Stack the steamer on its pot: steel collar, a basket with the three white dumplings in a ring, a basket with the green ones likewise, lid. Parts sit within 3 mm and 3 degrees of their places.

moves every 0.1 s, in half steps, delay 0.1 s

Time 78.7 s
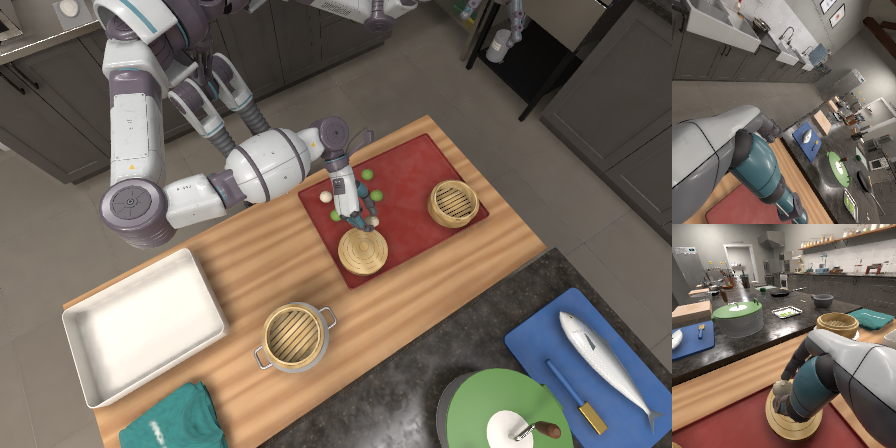C568 R523708336556581482474497404014t521535653i523582654m509556579e403653316 L597642438471532410407470519119t521514652i530370654m506370654e543710547

R445476408500534500500e459490494
R445478406499532502500e459492494
R444480404499532502500e463492496
R444486404499532502500e465494496
R444488404500532500500e467496497
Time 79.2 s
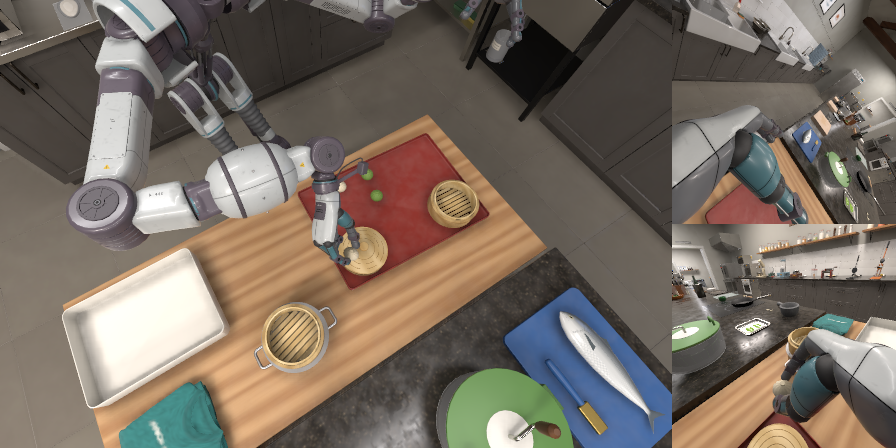C568 R508702311548581467447497415014t521535653i523582654m509556579e391650314 L597642439471532410407470519119t521514652i530370654m506370654e543710547

R443488406500530500500e464496498
R443496406499528502500e470500499
R444496404497526501500e472500499
R442508405499526502500e472504499
R445508406498524499500e474504500
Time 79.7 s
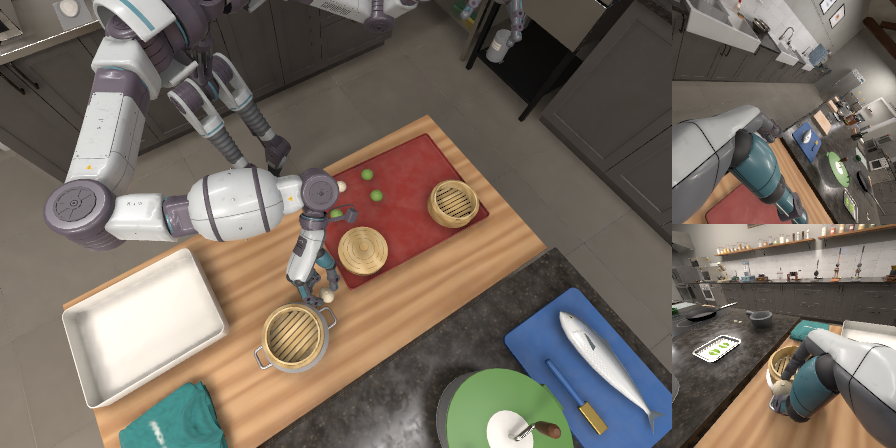C568 R493700284537582456427497432014t521535653i523582654m509556579e382650314 L597643439471532410407470519119t521514652i530370654m506370654e543710547

R449514412498520499500e474506500
R454518423500516500500e478508500
R462518439e480506501
R473516455
R486508477
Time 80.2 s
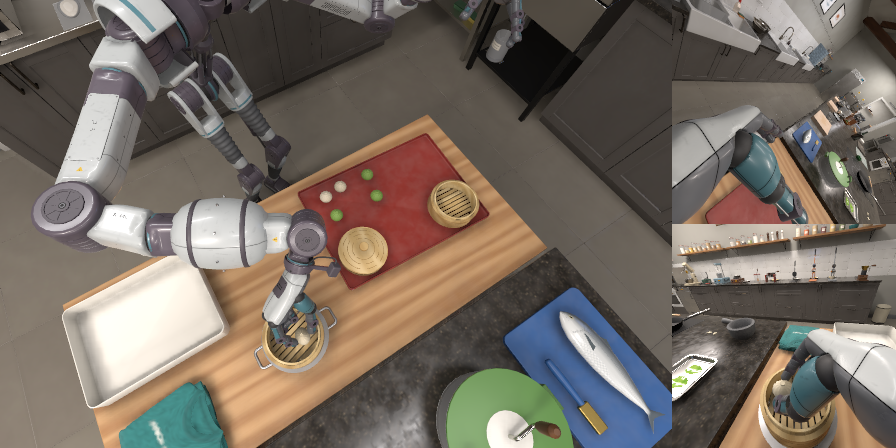C568 R480704262530582451417497445014t521535653i523582654m509556579e375651314 L597642438471532410407470519119t521514652i530370654m506370654e543710547

hold
R500498500498502499500
hold
hold
R502520496499500502500
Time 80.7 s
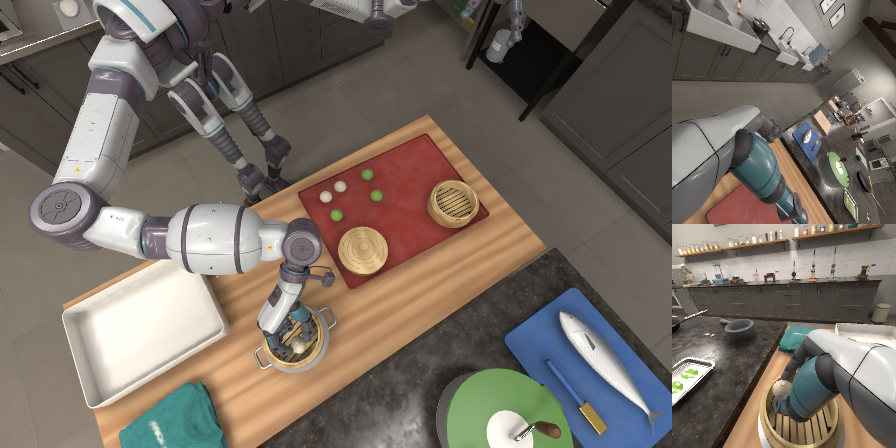C568 R479705259530581450416497446014t521535653i523582654m509556579e374652314 L597642439471532410407470519119t521514652i530370654m506370654e543710547

R502540494
R502550496
R501542498e504510500
R500534500
R500526500
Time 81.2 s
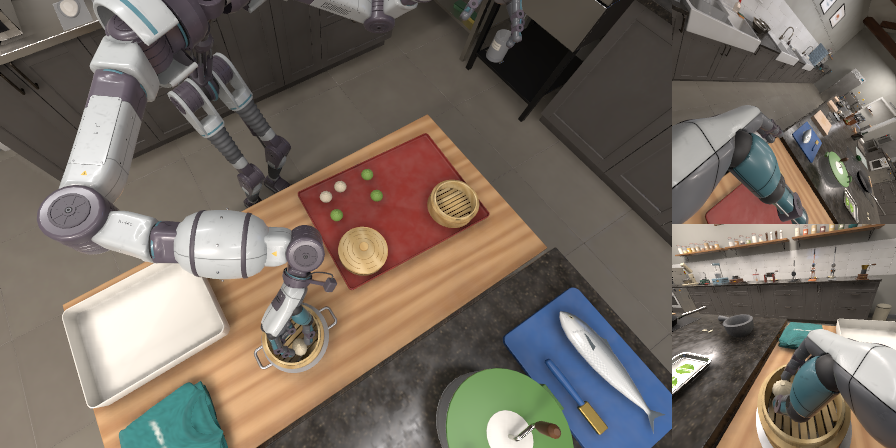C568 R479714258529581450416496446014t521535653i523582654m509556579e375655314 L597642438471532410407470519119t521514652i530370654m506370654e543710547

R500516500
hold
hold
hold
R499498502
hold
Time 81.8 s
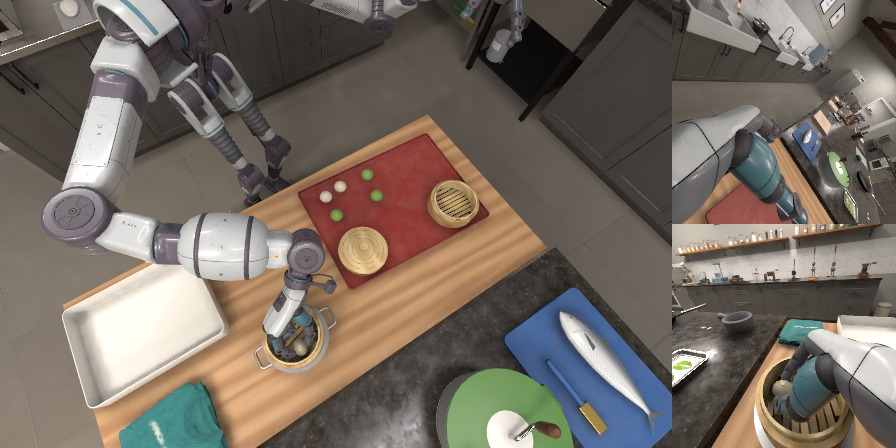C568 R479717258529581450416496445014t521535653i523582654m509556579e376656314 L597642438471532410407470519119t521514652i530370654m506370654e543710547

hold
Rt502506499i501494499
R500502500t500502500i500498500
Rt500499500i500501500
hold
Rt500499500i500501500
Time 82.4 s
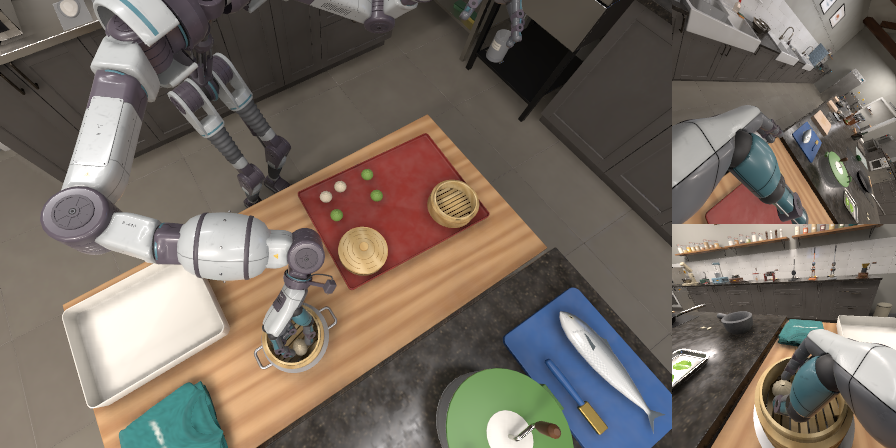C568 R479717258529581450416496446015t522534653i523583655m509556579e376656314 L597642438471532410407470519119t521514652i530370654m506370654e543710547

Rt500499500i500501500
Rt500497500i500503500
Rt500493500i499505500m500499504
Ri499505500m500498508
Rt500496500i499503500m500498509
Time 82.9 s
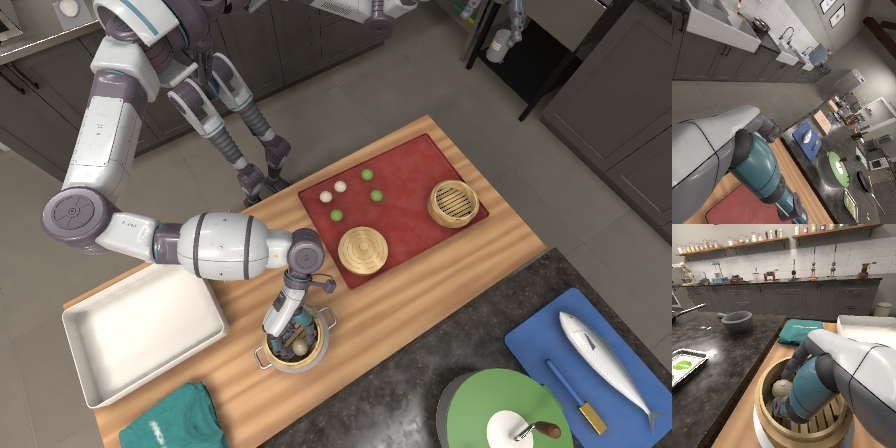C568 R479717258529581450416496446021t521530653i523587655m509556579e376656314 L597642438471532410407470519119t521514652i530370654m506370654e543710547

Rt500499500m500499509
Ri500499500m500500506
Ri500499500m500500503
Rm500501502
hold
hold
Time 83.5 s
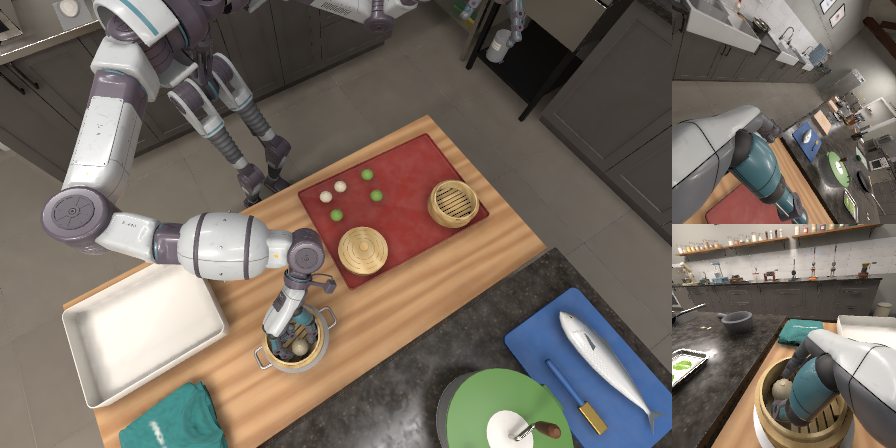C568 R479717258529581450416496446025t521526653i522590655m509554592e376656314 L597642438471532410407470519119t521514652i530370654m506370654e543710547

R495468511t500497500i500503500m500500501
R490436524499498502500i500504500
R491420544499488508500t500497500e476466501
R494432562498478516500e471466501
R501456576498470521500e478476502
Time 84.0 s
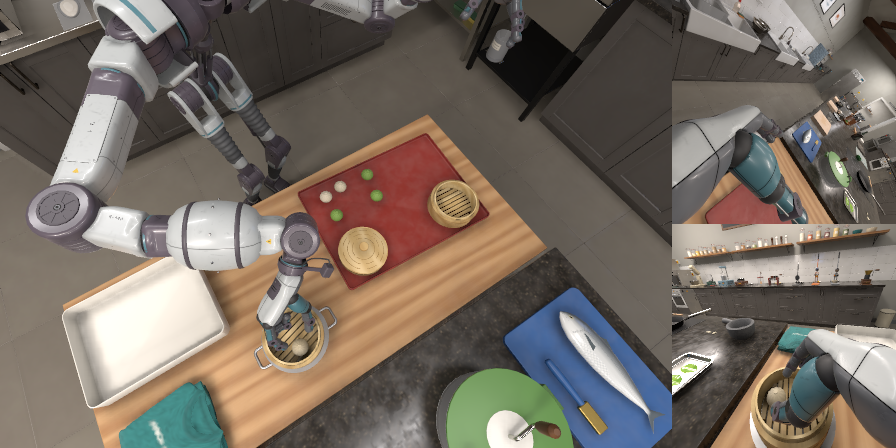C568 R477705265529582451420492441030t521523653i522593655m509554593e372652314 L597642438471532410407470520119t521514652i530370654m506370654e543710547

R506484580499468523500e493486501
R512498576499468523500
R514508573498470525500
R513510570499470523500
R513512568499468523500e504492500
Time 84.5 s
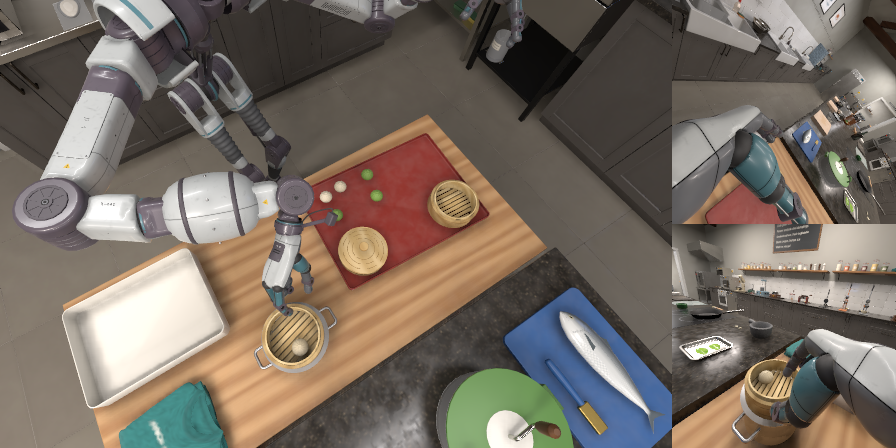C568 R479702286524587456443476421030t521523653i522593655m509554593e370649314 L597642438471532410407470520119t521514652i530370654m506370654e543710547

R511512563499468523500e506490500
R512514561499468523500e511492500
R514518562499468523500e507494499
R514518560499468523500e509496499
R513514557499468523500e511496500
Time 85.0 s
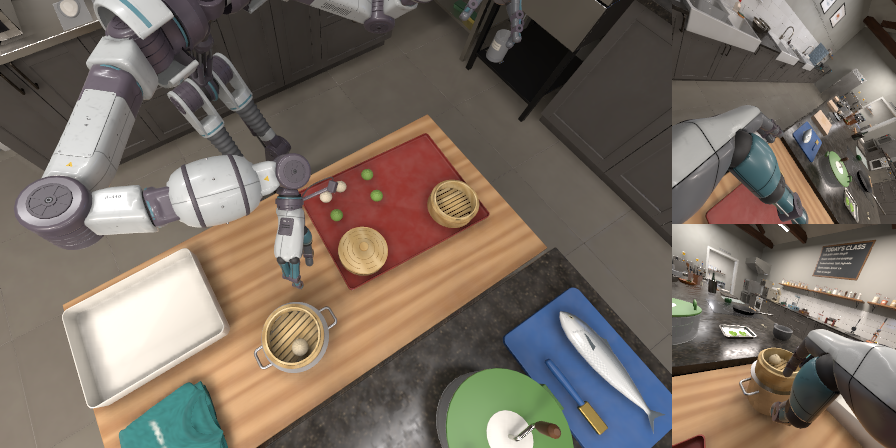C568 R481706303517590460475465410030t521523653i522593655m509554593e372647314 L597642438471532410407470520119t521514652i530370654m506370654e543710547

R512518557499468523500e515494500
R512518557500468522500e517494500
R513516557500470522500e517492500
R513518557499468523500e519496501
R513520557499468523500e522492500
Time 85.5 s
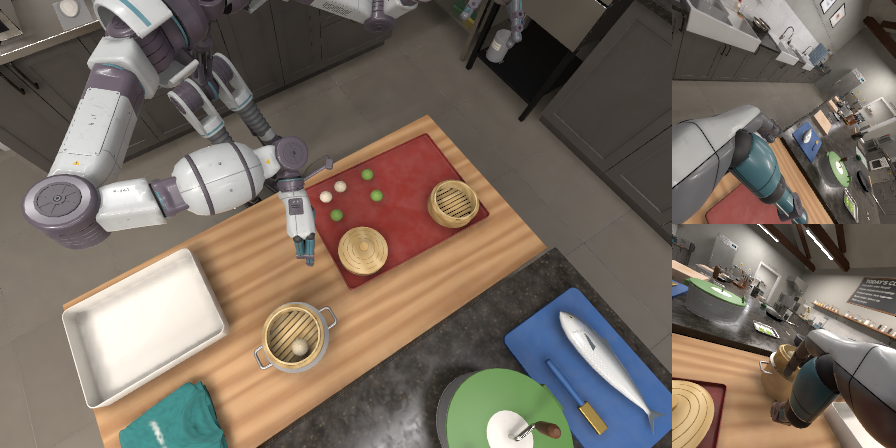C568 R484710318508592462509462408030t521523653i522593655m509554593e376645314 L597642438471532410406470520119t521514652i530370654m506370654e543710547

R512526557499468523500e522494498
R514520555500468522500e523494501
R513518557500470522500e524492499
R513518557499470523500e533492503
R512526561499468523500e532492500
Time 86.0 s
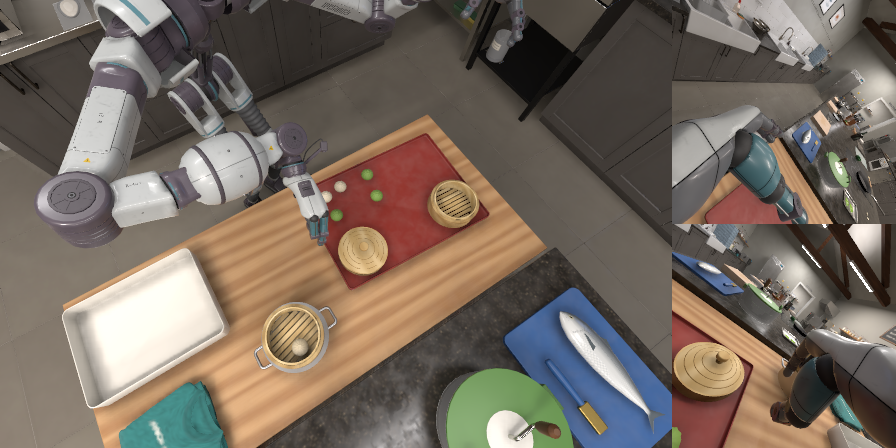C568 R487716333500592462543466416030t521523653i522594655m509554593e383643314 L597642438471532410407470519119t521514652i530370654m506370654e543710547

R514520560500468522500
R511528563501468524500
R516520563499468523500
R514526566499468523500e553492509
R515530569499470523500e559492509
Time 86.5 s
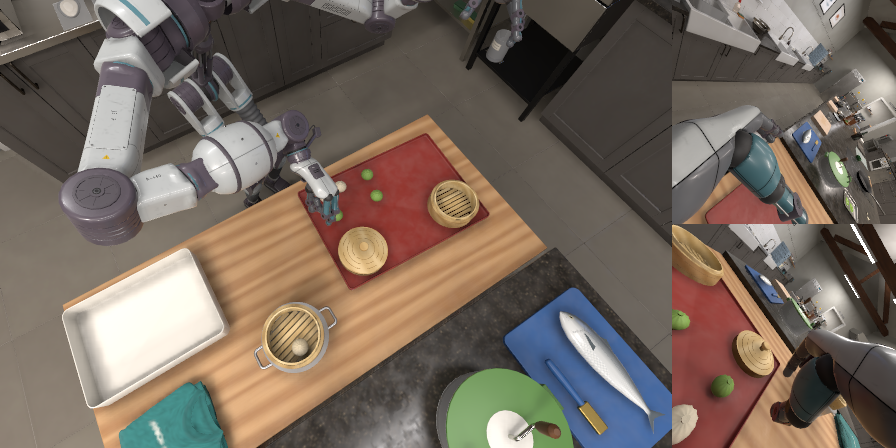C568 R490722350491591459572477434030t521523653i522594655m509554593e393642315 L597642438471532410407470519119t521514652i530370654m506370654e543710547

R515528573500470522500e564494513
R516532578500468522500e567498515
R517532580500470522500e573502517
R515532580501474520500e579504524
R513526568501482513500
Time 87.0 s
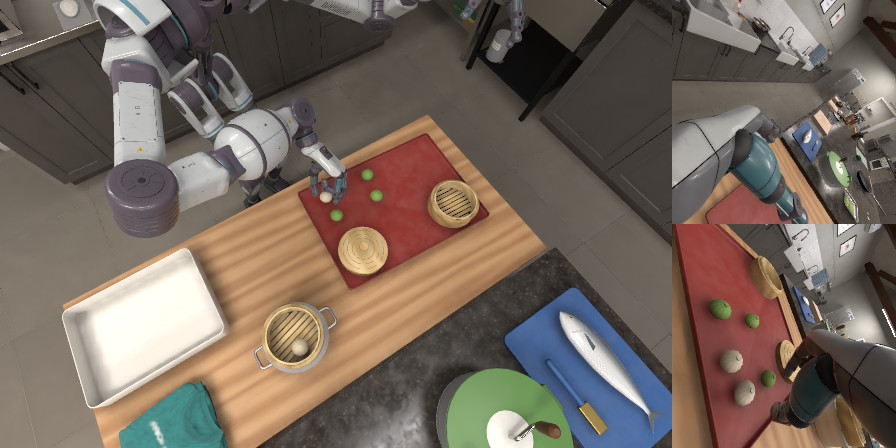C568 R493730370485587454590493457030t521523653i522594655m509554593e411641319 L597642438471532410407470519119t521514652i530370654m506370654e543710547

R509522551
R504512528501498503500
hold
hold
hold
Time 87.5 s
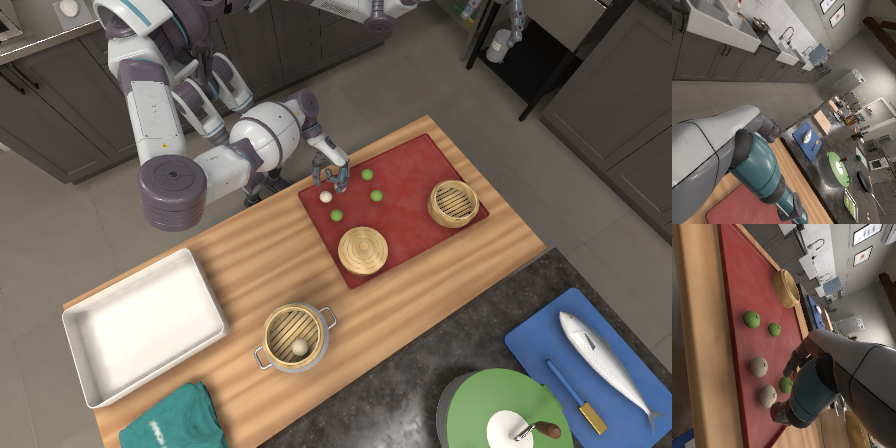C568 R495734379483587453593497462030t521523653i522594655m509554593e423643323 L597642438471532410407470519119t521514652i530370654m506370654e543710547

R494512493
R487526488501500498500
R488534487e487518495
R495534487e496514498
R497530490
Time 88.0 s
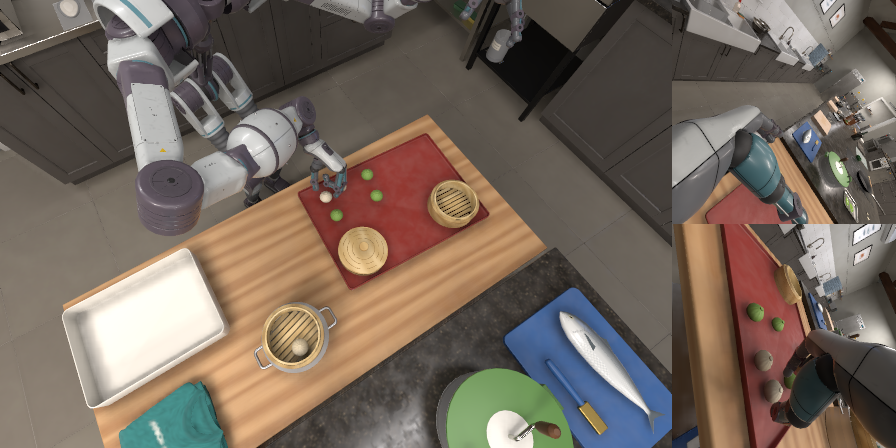C568 R493739376484587453593497462030t521523653i522594655m509554593e421646322 L597642438471532410407470519119t521514652i530370654m506370654e543710547

R499526493
R498514495
hold
hold
Rt500503500i500498500
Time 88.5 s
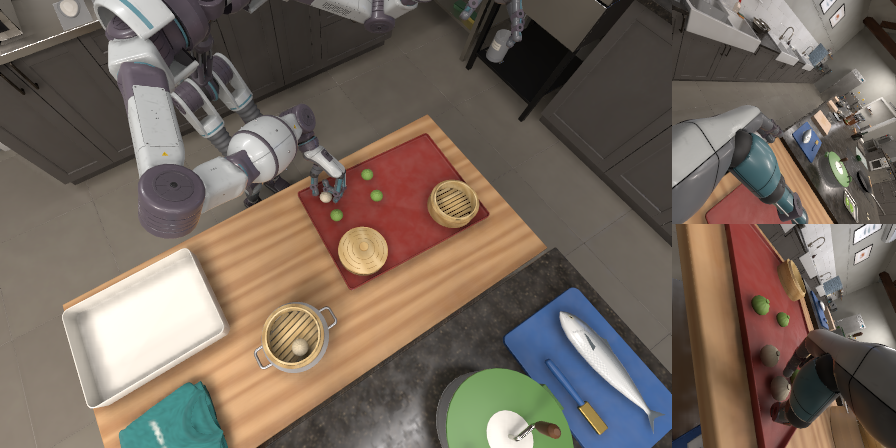C568 R493743375484587453593497462030t521523653i522594655m509554593e420648321 L597642438471532410407470519119t521514652i530370654m506370654e543710547

Rt500506500i500495500
Rt500510500i500491500
Rt500510500i501489500
Rt500502500i500497500
Rt501504499i501495499m500500497
R500502500t501507498i501493498m500499496
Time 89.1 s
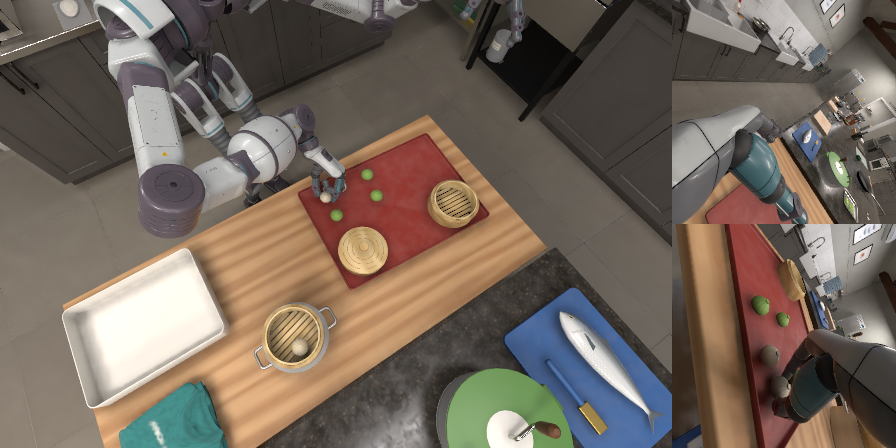C568 R493743375484587453593496462019t521531654i522586655m509554593e420648321 L597642438471532410407470519119t521514652i530370654m506370654e543710547

Rt501508498
Rt501510498i501492498m500500496
Rm500500496
Rm500500496
Rm500500496
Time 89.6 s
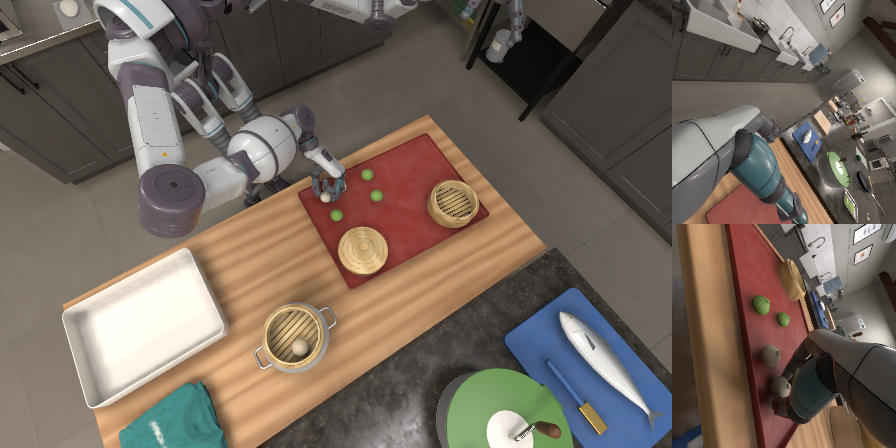C568 R493744375484587453593497462016t521532653i523584654m509554587e420648321 L597642438471532410407470519119t521514652i530370654m506370654e543710547

hold
R500494500t501507499i501493499m500500496
R500466496498504499500
R498436484498510499500i501493499m500501497e484458496
R494418463500516500500e463446491
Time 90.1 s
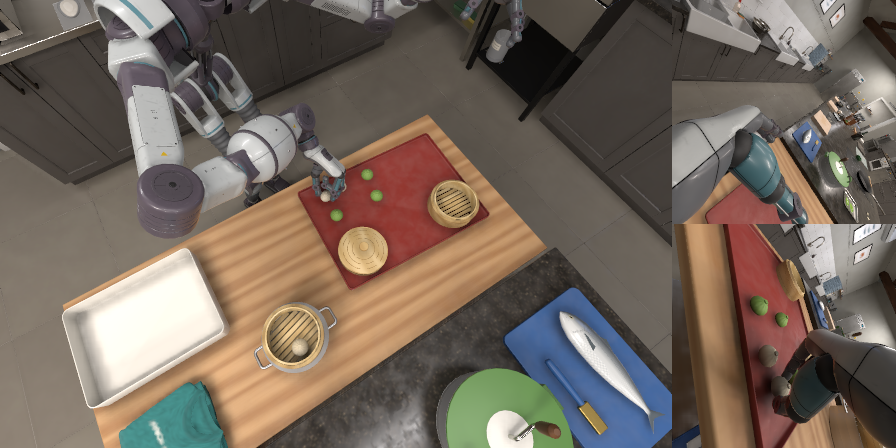C568 R492741375484587453592496461015t522534653i523584654m509554581e419647321 L597642438471532410407470519119t521514652i530370654m506370654e543710547

R487414441500522500500t501508498i501492498m500501498e444450488
R482422422501528503500e434458486
R482432411501530503500e434464488
R483440404500532500500e437470491
R481446404498534499500e442474494
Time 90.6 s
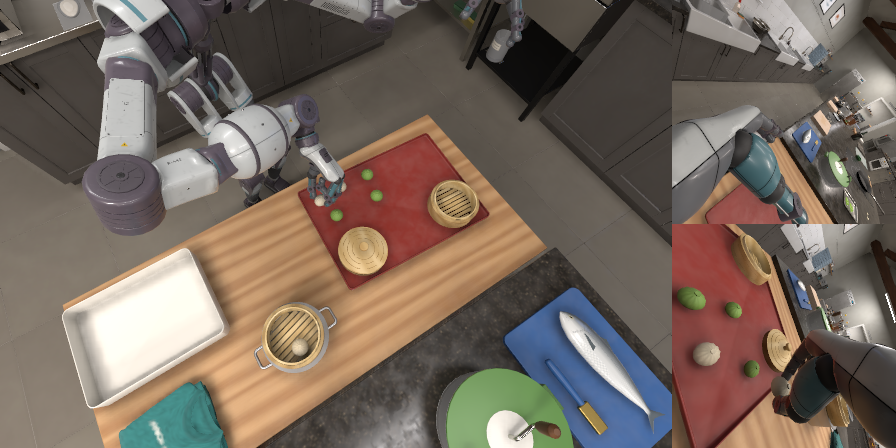C568 R489720358474587458582497443014t522534653i523583654m509555579e405635318 L596642439471532410407470520119t521514652i530370654m506370654e543710547

R480448401497534501500
R479454398499536502500
R478462394499536502500
R479462392497536501500e467488497
R479468392498538499500e472486499
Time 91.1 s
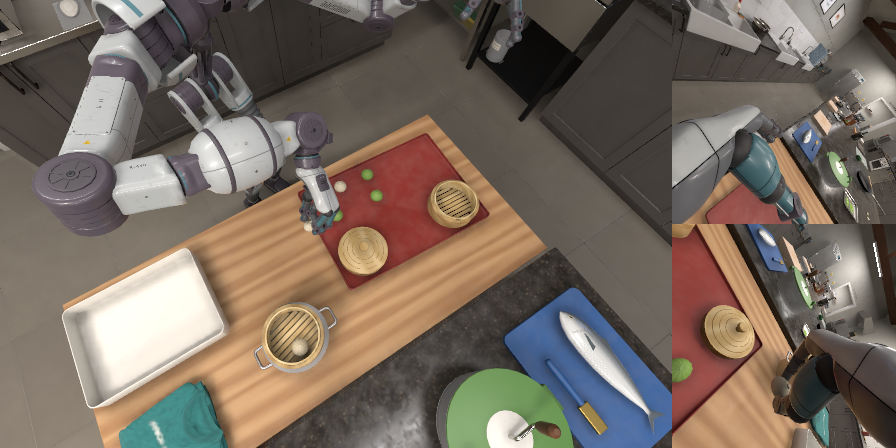C568 R483708332462587468560497420014t522534653i523582654m509555579e390632316 L597642439471532410407470519119t521514652i530370654m506370654e542710547

R479472392498538499500e477494499
R480470390497536501500e481494499
R475482391499534502500e487500499
R476488389497532501500e490502498
R477492387497532501500e496504498
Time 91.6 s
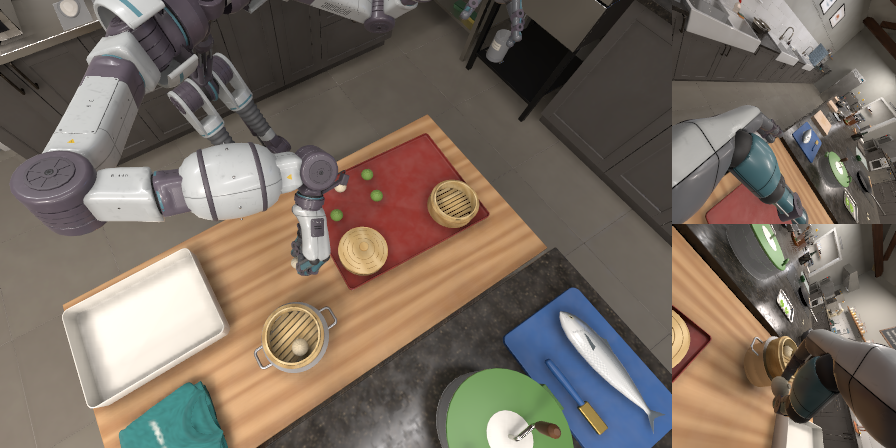C568 R477701304453587483530497405014t522534653i523582654m509555579e384630316 L597642439471532410406470519119t521514652i530370654m506370654e543710547

R477500387497530501500e502508501
R476506389497526501500e507510499
R479512398498522499500e507512499
R482522413498518499500e512514498
R485522431
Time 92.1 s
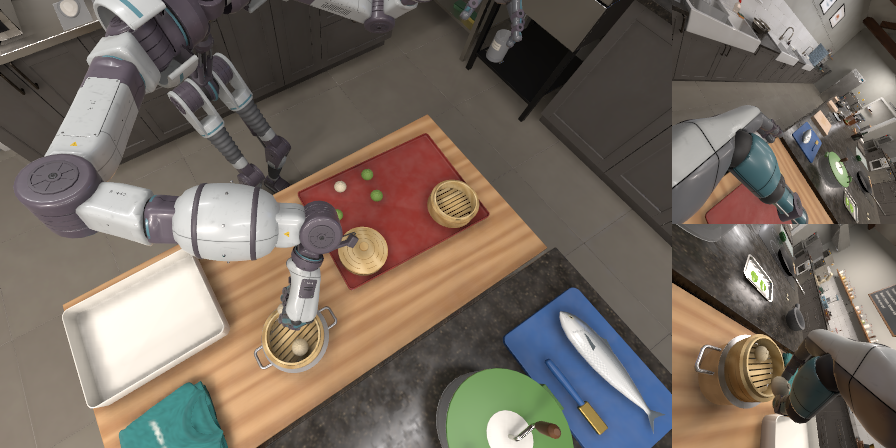C568 R471701275450586496503498400014t522534653i523582654m509555579e384632316 L597642438471532410407470519119t521514652i530370654m506370654e543710547

R490520451496502500500
R494512472496500500500
hold
hold
hold
